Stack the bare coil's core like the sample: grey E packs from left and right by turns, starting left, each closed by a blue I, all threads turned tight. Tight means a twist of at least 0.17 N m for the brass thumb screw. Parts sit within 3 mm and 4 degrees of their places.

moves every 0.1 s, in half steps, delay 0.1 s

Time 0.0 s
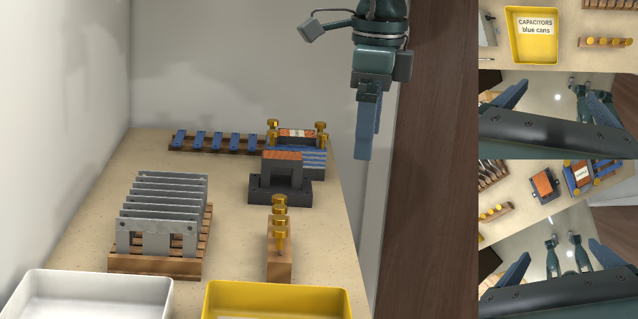C518 R568555604500600499523501597110e606511668 L547575494500600500523500597110e613517459

hold
B503502504
B512508514
B524516528
B535523542
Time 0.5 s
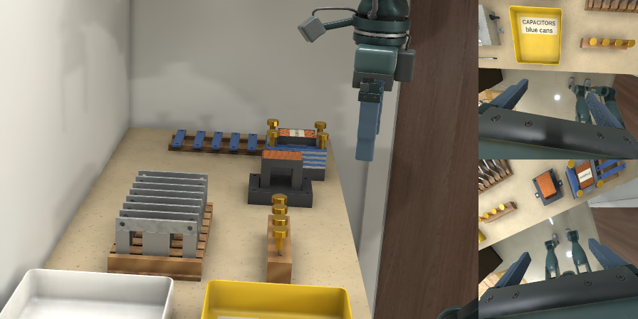C518 R565555600499600499520501598110e602511666 L546574490500600500521500598110e613517458

B543529552
B548534559
B550536562
B549535561
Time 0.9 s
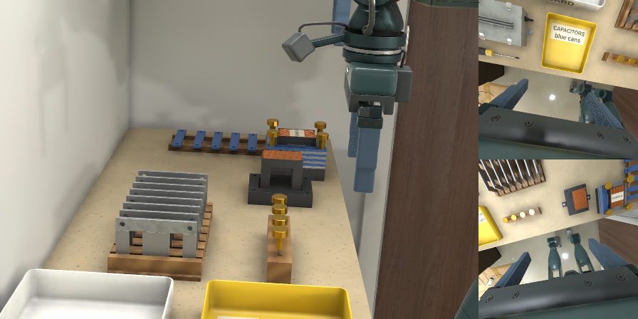C518 R541555574500600499504501600110e571511648 L540575462500600500505500600110e612517442

B545532556
B539527548
B531521538
B521514526
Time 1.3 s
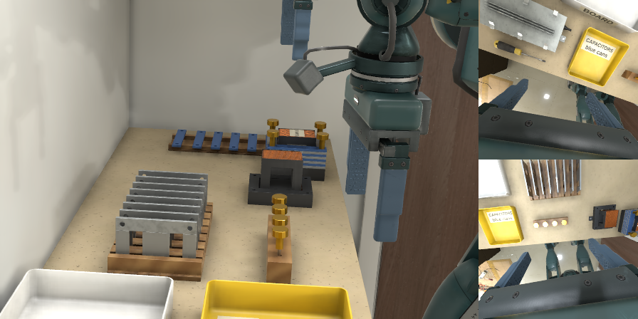C518 R522555544500600500488500599110e539511620 L539575434500600500489500599110e613518425

B509506511
hold
hold
B501500501
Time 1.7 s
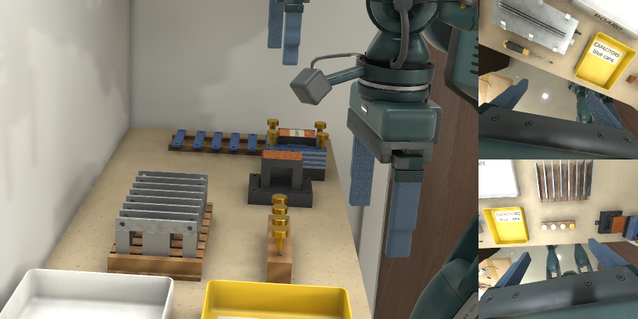C518 R520555538500600499485501599110e530511611 L540575428500600500486500599110e614517420

R501502494498502499500
R506502490494504494500
R515502486489506491500
R522500481485510487500e499506511
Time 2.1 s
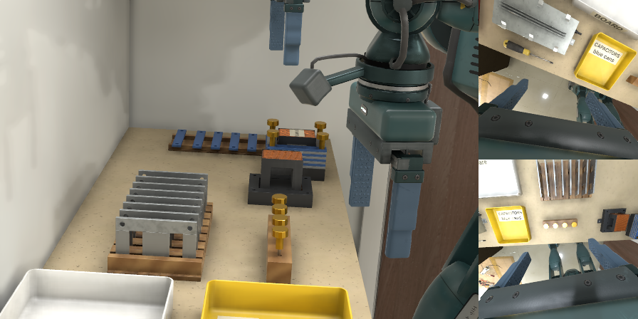C518 R520555536502600496487504599110e530511611 L540575428501600500485500599110e614517420

R527500472480512482500e499506511
R531496465474516476500e497510517
R538490462472520473500e495516520
R542482457468526468500e495518520
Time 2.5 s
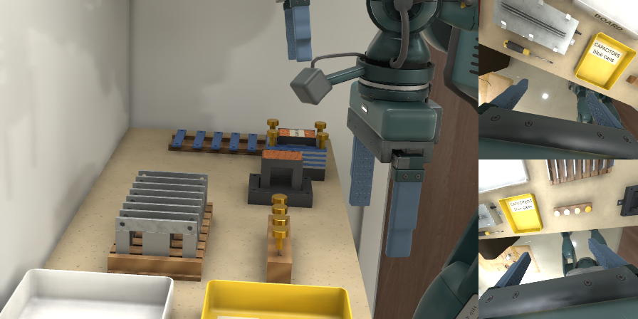C518 R527555529516597479499521598110e529513614 L540575428500600500485500599110e614517420

R544474454466528462500e496520523
R544460451466532455500e497522526
R542448450463536447500e496524528
R536434453463540440500e497528530
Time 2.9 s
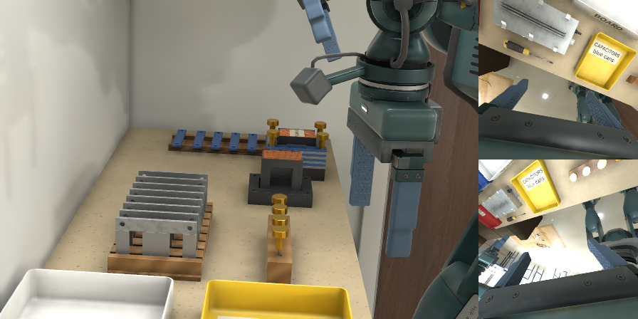C518 R536548519535580451530540587110e529517619 L540575428500600500485500599110e614518420

R526420457464542434500e498528531
R513410464466544426500e501528535
R498400471468546418500e502532538
R478394483470548412500e503534536
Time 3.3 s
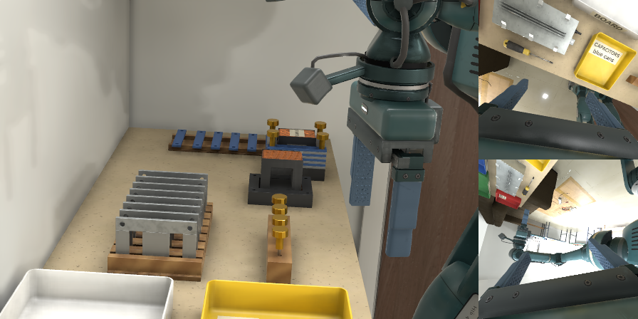C518 R541530511546542421574532560110e528523625 L540575428500600500485500599110e614517420

R457396494471546405500e505536540
R434402506472546399500e506538538
R413414520473546393500e510534540
R399434532474542391500
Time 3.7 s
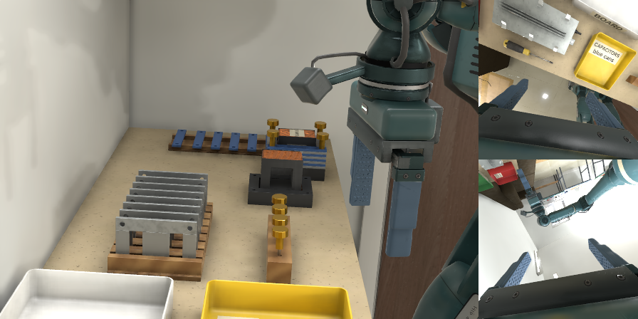C518 R527506512522490403591468524110e530531636 L540575428500600500485500599110e614517420

R387456546476540388500
R378484557477540386500
R376512570476540383500
R382540578476540383500
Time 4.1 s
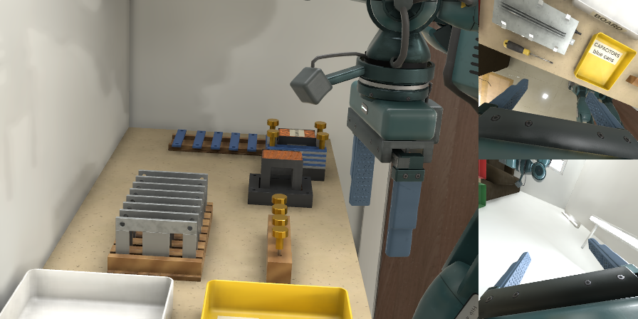C518 R505501522481473405551415514110e532536642 L540575428500600500485500599110e614517420

R395568581478540384500
R411592585479540387500
R432614588481542391500e525528537
R455626592484542394500e525528533
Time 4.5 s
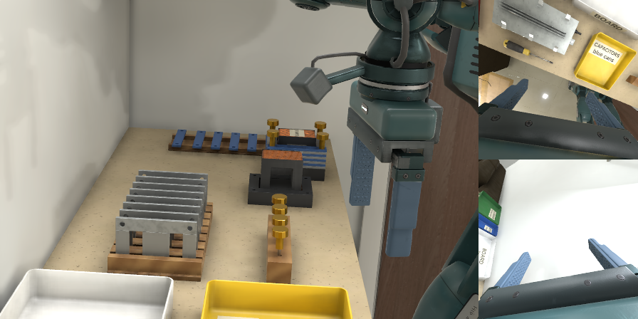C518 R484517539439494421475407526110e537542651 L540575428500600500485500599110e614517420

R482636593489544397500
R505638593493544402500
R529632590497544408500e527514529
R549626588500544415500e526516524
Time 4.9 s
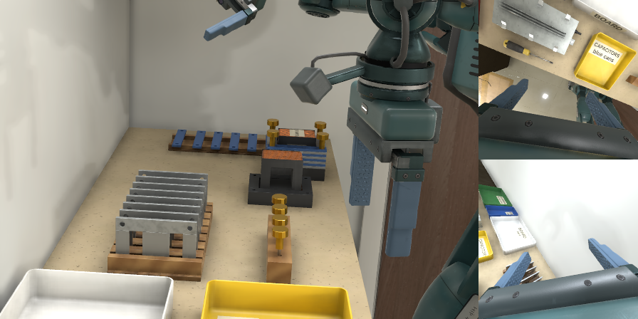C518 R482546559429540442430448549110e543547658 L540575428500600500485500599110e614518420

R565616585505542422500e528512527
R575602584509540427500e526508524
R584588580512538433500e523506520
R585572573515534442500e523504520
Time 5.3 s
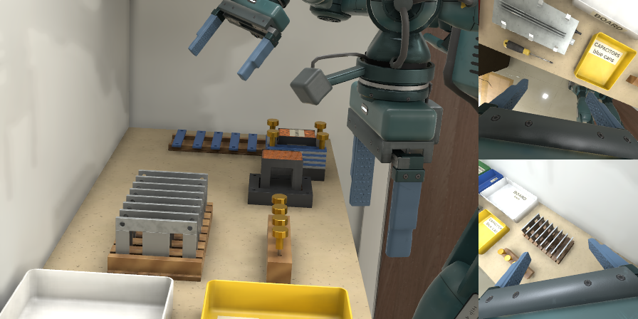C518 R496570578448578464430487571110e550550664 L540575428501600500485500599110e614517420

R585558569516530447500e521506516
R583544565518528453500e518504513
R577534559519524458500e517502514
R569524553518520464500e515500511
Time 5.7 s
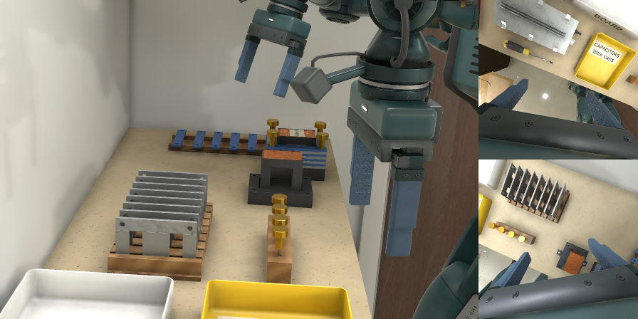C518 R515581592475595483446501584110e555551668 L540575428500600500485500599110e614517420

R561518546517518470500e513500510
R552510538514514476500e510502506
R541506530514510480500
R528504523511508485500
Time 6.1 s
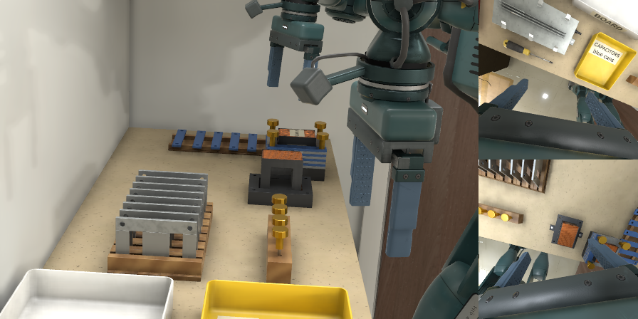C518 R527585602494600496457501590110e558551671 L540575428500600500485500599110e614518420

R517504514505504491500
R509502508503502495500
hold
hold
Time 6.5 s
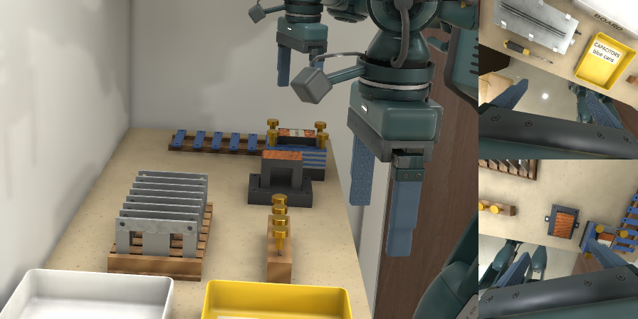C518 R531585605500600500460500592110e559551671 L540575428500600500485500599110e614517420

hold
hold
R501496503
R501494510500504500500
R502502529500510500500
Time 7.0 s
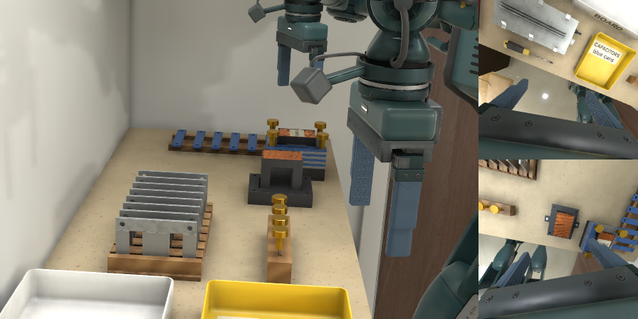C518 R531585605500600500460500592110e559551671 L540575428500600500485500599110e614517420

R504514550500516500500
R508532576499522502500
R509548594501528503500
R510558604502530501500
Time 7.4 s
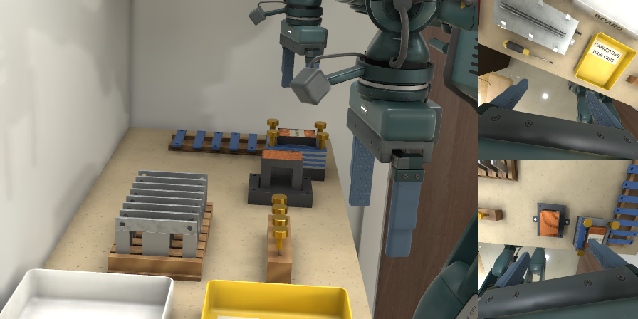C518 R532590617500600500473500596110e571547678 L540575428500600500485500599110e614517420

R509564606500532500500
R508558596500530500500
R508548580500524500500
R505534556502518501500
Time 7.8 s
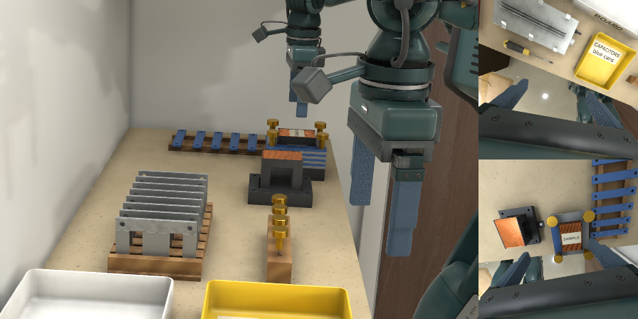C518 R534602639500600500495500600110e592538684 L540575428500600500485500599110e614517420

R504520534502510501500
R502508517500506500500
R502502505500502500500
hold
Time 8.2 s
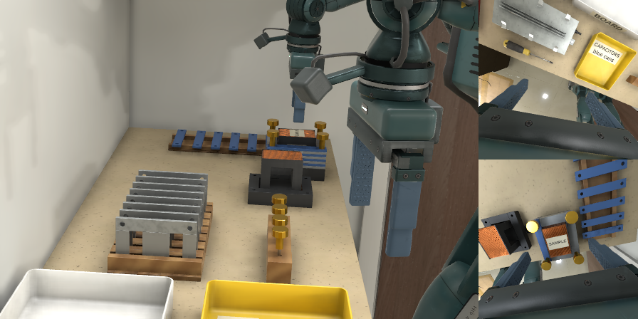C518 R534606645500600500503500600110e597534684 L540575428500600500485500599110e614517420

hold
hold
R501506498
R505512498
R511524497
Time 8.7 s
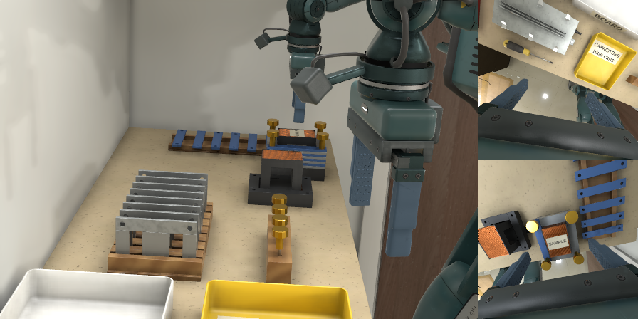C518 R534607645499600500502500600110e597534684 L540575428500600500485500599110e614517420

R513536498
R510548499
R507556499
R503558499
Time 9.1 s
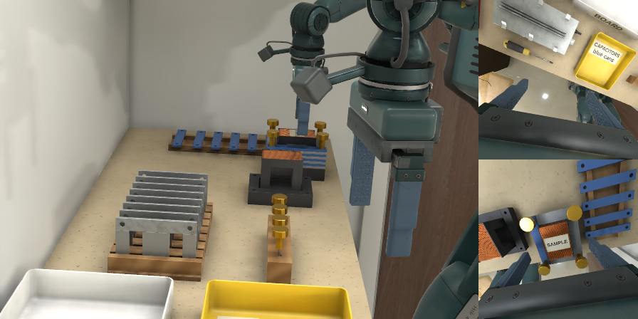C518 R537614645500600500502500600110e596534684 L540575428500600500485500599110e614517420

R501556498
R501546498
R500536500
R500524500
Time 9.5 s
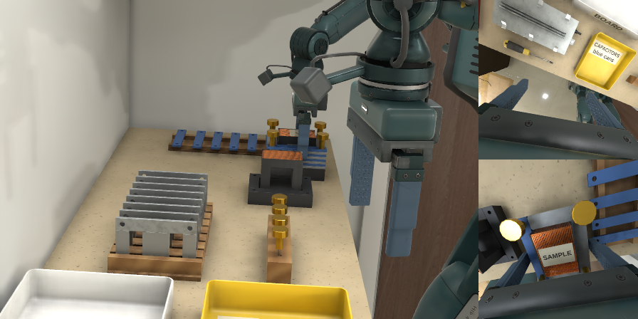C518 R537627645500600500503500600110e592538684 L540575428500600500485500599110e614517420

R498512499
R500504500
hold
R502500501500500500475
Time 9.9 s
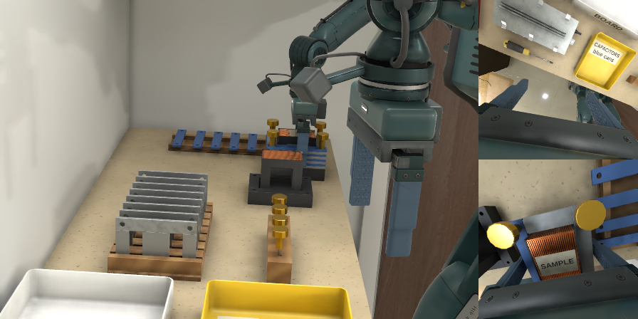C518 R537629644499600500503500600110e591539683 L540575428500600500485500599110e614517420

hold
hold
hold
hold
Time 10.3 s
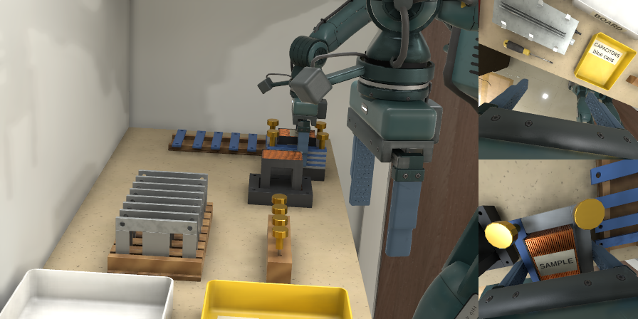C518 R537629645499600500503500600100e591539683 L540575428500600500485500599110e614517420

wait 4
R499500497
hold
hold
R501498498
R499496497
R493492496
R484488496
R465484496
R443482495
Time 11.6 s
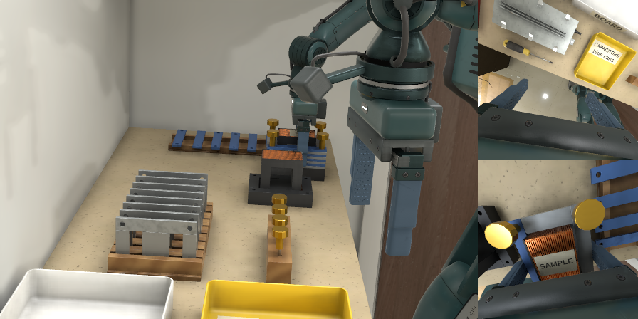C518 R537629645501600500503500600100e591539683 L540575428500600500485500599110e614518420

R422484492
R410488493
R401490492
R403490493499500506500
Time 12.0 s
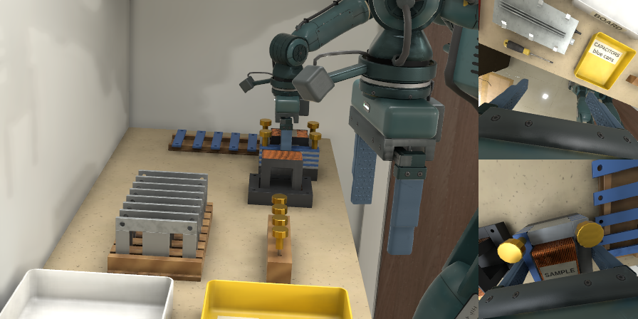C518 R527628644503600500502500600101e583546682 L540575428500600500485500599110e614517420

R401490492e443530479
R401492492e445530476
R400490490e441528471
R410490488e443530468
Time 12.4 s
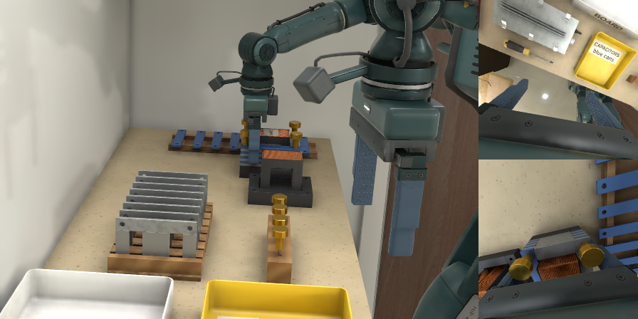C518 R510628643501600500502500600101e573553678 L540575428500600500485500599110e614518420

R415488480e442526465
R418486470
R423486454
R429486444
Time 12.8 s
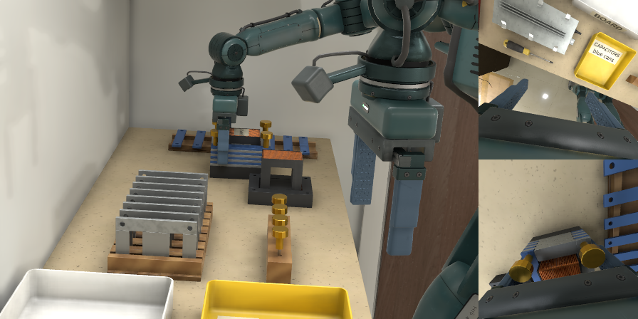C518 R494629640501600500502500600103e559559669 L540575428500600500485500599110e614518420

R434484433
R438486431
R443490431
R451492440
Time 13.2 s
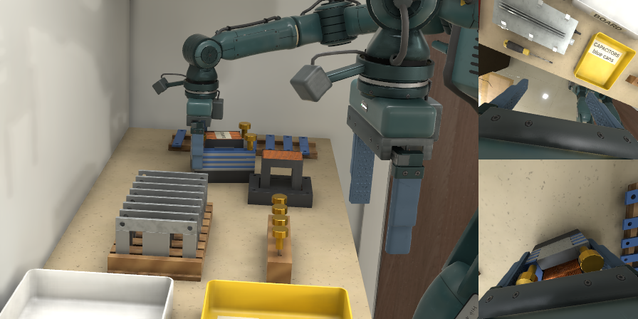C518 R484629631501600500501500600105e551562662 L540575428500600500485500599110e614518420

R465498453
R480504461
R491506474
R496506482
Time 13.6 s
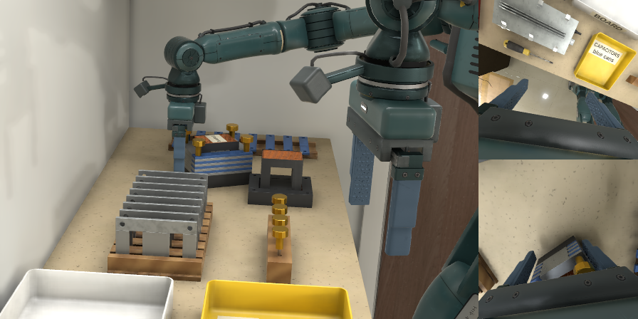C518 R477629624500600500502500600089e544564655 L540575428500600500485500599110e614518420

hold
hold
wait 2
R500500500500500500500
hold
